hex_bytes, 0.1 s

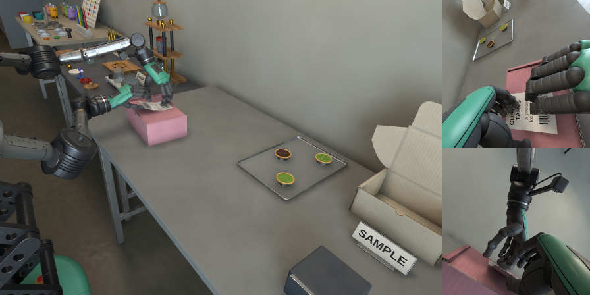R -265 474 1034, 69 56 46, 47 -83 31, 22, tips 15 28 124, 21 65 125, 4 65 125, -12 66 122, -28 68 109. L -230 484 1086, -13 99 7, -88 -15 44, 55, tips 15 -12 124, 21 -82 125, 3 -82 125, -12 -82 122, -28 -84 109. Base. Camera 594, 3 54 84, 100 -5 0

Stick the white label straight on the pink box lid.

8017BA7A88187FB7F7C578008008008008008008008008008008008008008008008008008008008008006A1800800800800800800814805802800800800800800800800800800
